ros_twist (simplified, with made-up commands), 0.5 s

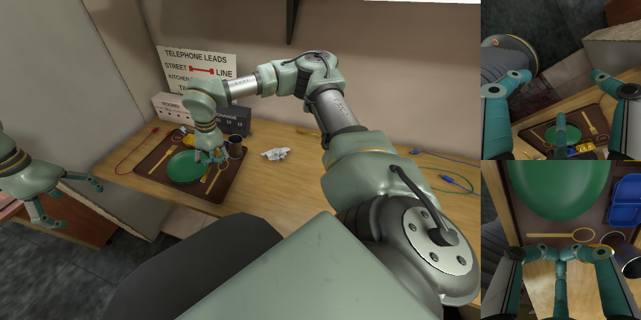R 465 -154 892, 0 0 -100, 14 -99 0, 2, tips 0 -10 132, 6 2 132, -9 5 132. L 496 238 931, 0 0 -100, 77 63 0, 101, tips 0 59 147, 51 -30 147, -51 -29 147. Base. Head -31 49. Camera 93 -40 1327, 56 -34 -75, -52 -85 0

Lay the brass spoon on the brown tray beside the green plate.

right_twist: {linear: {x: 0.000, y: -0.003, z: -0.091}, angular: {x: 0.00, y: 0.00, z: 0.00}}
right_gripper: {position: 0.000}
right_thumb: {thumb_x: 0.000, thumb_y: 0.000, thumb_z: 0.000}
right_index: {index_x: 0.000, index_y: 0.000, index_z: 0.000}
right_middle: {middle_x: 0.000, middle_y: 0.000, middle_z: 0.000}
left_twist: {linear: {x: 0.000, y: 0.000, z: 0.000}, angular: {x: 0.00, y: 0.00, z: 0.00}}
left_gripper: {position: 0.102}
left_thumb: {thumb_x: 0.000, thumb_y: 0.000, thumb_z: 0.000}
left_index: {index_x: 0.000, index_y: 0.000, index_z: 0.000}
left_middle: {middle_x: 0.000, middle_y: 0.000, middle_z: 0.000}
cmd_vel: {linear: {x: 0.000, y: 0.000}, angular: {z: 0.000}}
head: {pan: 0.00, tilt: 0.00}
